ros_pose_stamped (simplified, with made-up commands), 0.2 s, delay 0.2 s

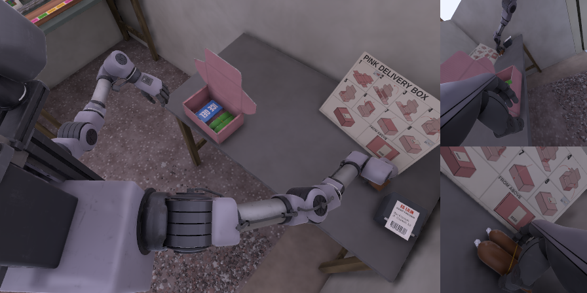R 335 -855 821, -5 -8 -100, 62 -79 3, 65, tips 15 5 124, 24 85 125, 5 86 125, -14 85 121, -35 80 110. L 604 25 954, 4 -6 -100, 29 95 -5, 31, tips 15 -23 124, 23 -70 125, 5 -70 125, -13 -70 122, -33 -71 109. Base. Camera -59 -319 1810, 46 7 -88, 3 -100 -6
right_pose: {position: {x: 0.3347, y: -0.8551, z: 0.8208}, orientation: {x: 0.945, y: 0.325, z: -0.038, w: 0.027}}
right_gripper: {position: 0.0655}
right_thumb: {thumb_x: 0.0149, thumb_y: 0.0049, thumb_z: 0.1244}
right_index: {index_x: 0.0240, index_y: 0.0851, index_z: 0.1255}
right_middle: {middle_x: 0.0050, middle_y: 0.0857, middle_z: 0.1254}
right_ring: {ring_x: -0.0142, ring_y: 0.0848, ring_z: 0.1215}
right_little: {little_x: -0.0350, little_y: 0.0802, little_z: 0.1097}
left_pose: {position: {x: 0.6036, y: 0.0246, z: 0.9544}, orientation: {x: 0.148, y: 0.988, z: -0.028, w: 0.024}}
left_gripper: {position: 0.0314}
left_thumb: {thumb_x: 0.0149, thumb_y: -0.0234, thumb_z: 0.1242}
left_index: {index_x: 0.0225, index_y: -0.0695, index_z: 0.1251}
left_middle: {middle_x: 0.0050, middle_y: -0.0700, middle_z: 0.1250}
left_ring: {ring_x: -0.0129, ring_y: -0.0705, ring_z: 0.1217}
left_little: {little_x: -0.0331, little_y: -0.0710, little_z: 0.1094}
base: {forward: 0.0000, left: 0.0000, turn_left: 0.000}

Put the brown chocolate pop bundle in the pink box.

right_pose: {position: {x: 0.3484, y: -0.8256, z: 0.8617}, orientation: {x: 0.933, y: 0.353, z: -0.063, w: 0.009}}
right_gripper: {position: 0.0505}
right_thumb: {thumb_x: 0.0150, thumb_y: 0.0129, thumb_z: 0.1245}
right_index: {index_x: 0.0240, index_y: 0.0814, index_z: 0.1255}
right_middle: {middle_x: 0.0050, middle_y: 0.0833, middle_z: 0.1252}
right_ring: {ring_x: -0.0142, ring_y: 0.0832, ring_z: 0.1214}
right_little: {little_x: -0.0352, little_y: 0.0800, little_z: 0.1097}
left_pose: {position: {x: 0.6031, y: 0.0240, z: 0.9539}, orientation: {x: 0.148, y: 0.988, z: -0.028, w: 0.024}}
left_gripper: {position: 0.0320}
left_thumb: {thumb_x: 0.0148, thumb_y: -0.0232, thumb_z: 0.1242}
left_index: {index_x: 0.0226, index_y: -0.0695, index_z: 0.1252}
left_middle: {middle_x: 0.0050, middle_y: -0.0705, middle_z: 0.1256}
left_ring: {ring_x: -0.0133, ring_y: -0.0707, ring_z: 0.1218}
left_little: {little_x: -0.0331, little_y: -0.0708, little_z: 0.1094}
base: {forward: -0.0001, left: 0.0000, turn_left: 0.000}
